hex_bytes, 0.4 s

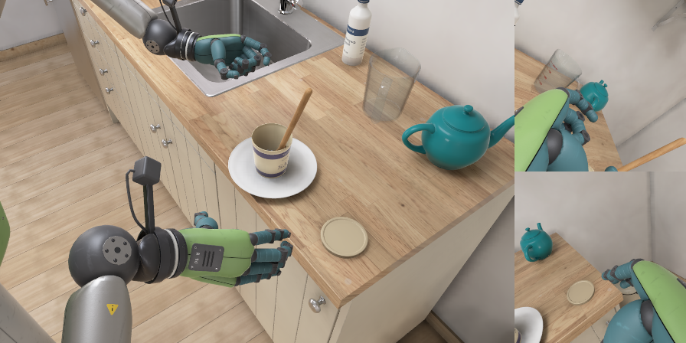R -17 523 360, 23 64 73, 95 1 -30, 96, tips 15 -18 120, 21 108 123, 4 112 122, -13 113 118, -28 110 98. L -7 496 722, 57 14 -81, -82 1 -58, 39, tips 15 -9 115, 15 -84 116, 6 -43 74, -10 -40 66, -21 -40 59. Camera 1630, 0 74 67, 100 0 0

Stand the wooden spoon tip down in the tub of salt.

80080180080080080000F80080080080080080080080080080080080080080080083980372F80080080096B800800800800800800800800800800800800800800800
